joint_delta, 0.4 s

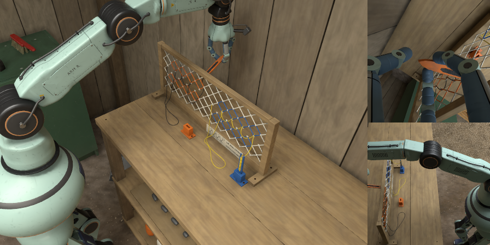R joints 5 52 37 2 78 167, 700 -52 1085, 13 2 -99, -98 -14 -13, 29, tips 0 -35 147, 15 6 148, -15 6 148. Torso joints 308. Base. Camera -58 -832 1742, 44 59 -68, 80 -60 -1

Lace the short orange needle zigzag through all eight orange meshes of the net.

R495521487494515505485t500500500i494499498m507499498 B500500500
